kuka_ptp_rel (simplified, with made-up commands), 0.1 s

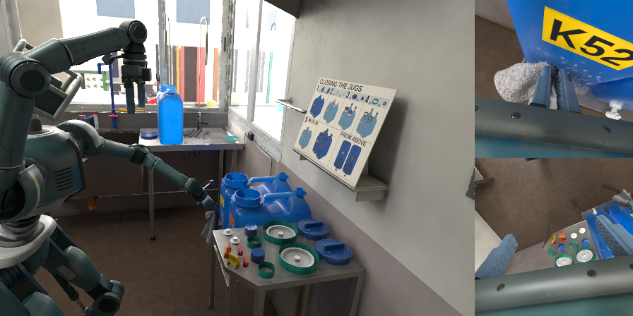R joints 162 2 -127 61 -16 108 -134, 352 -24 1316, 0 0 -100, 0 100 0, 110. L joints 54 52 -80 68 -146 38 66, 609 453 711, 61 25 -75, 37 -93 -1, 9. Torso joints 344. Base. Camera 600 -972 1482, 7 95 -32, 100 -5 6

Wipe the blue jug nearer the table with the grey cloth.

L: PTP_REL {A1 -1.45, A2 -2.54, A3 0.16, A4 -4.28, A5 -1.17, A6 -2.47, A7 0.45}
L: GRIP(5.1)
